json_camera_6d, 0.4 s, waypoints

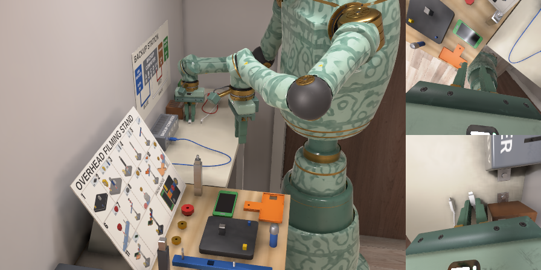R -50 -67 1898, 0 93 37, -99 -4 9, 11. L 106 3 1351, 1 88 47, -19 -46 87, 28. Base. Camera 846, -1 -88 -47
{"right": {"position": [-0.050, -0.067, 1.898], "rotation": [-0.101, 0.368, -0.924, -0.995, -0.040, 0.093], "gripper": 0.011}, "left": {"position": [0.106, 0.003, 1.351], "rotation": [-0.982, 0.099, -0.162, -0.189, -0.463, 0.866], "gripper": 0.028}, "base": [0.000, 0.000, 0.000]}

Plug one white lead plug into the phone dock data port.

{"right": {"position": [-0.040, -0.111, 1.880], "rotation": [-0.137, 0.466, -0.874, -0.991, -0.054, 0.126], "gripper": 0.005}, "left": {"position": [0.105, 0.003, 1.351], "rotation": [-0.982, 0.099, -0.162, -0.189, -0.463, 0.866], "gripper": 0.028}, "base": [0.000, 0.000, 0.000]}
